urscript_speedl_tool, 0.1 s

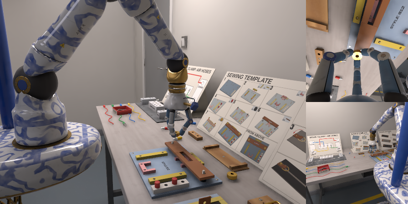R 83 289 763, 0 100 0, -100 0 -6, 22, tips 0 -19 146, 17 10 145, -16 9 145. Base. Camera 360, 0 22 97, 100 0 0

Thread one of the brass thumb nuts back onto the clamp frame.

speedl(in_tool([0.002, 0.032, 0.027, 0.00, 0.00, 0.00]), a=5)
rq_move(243)
set_thumb([0.000, 0.000, 0.000])
set_index([0.000, 0.000, 0.000])
set_middle([0.000, 0.000, 0.000])
set_base([0.000, 0.000, 0.00])
